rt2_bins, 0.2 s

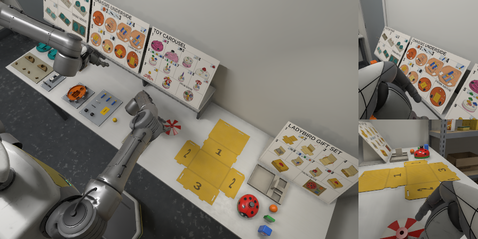R 667 -95 865, 56 -25 -79, -41 -91 0, 19, tips 14 26 134, 17 76 136, 7 47 80, -11 43 71. L 602 202 1263, 55 -27 -79, -44 -90 0, 15, tips 15 -29 134, 16 -73 135, 7 -47 80, -11 -43 71. Base. Camera 201 -449 2015, 41 24 -88, 57 -82 4

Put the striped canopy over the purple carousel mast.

0 130 127 125 128 128 128 207 128 128 128 128 128 128 128 128 128 128 128 128 128 128 128 128 128 128 219 128 128 128 128 128 128 128 128 128 128 128 128 128 128 128
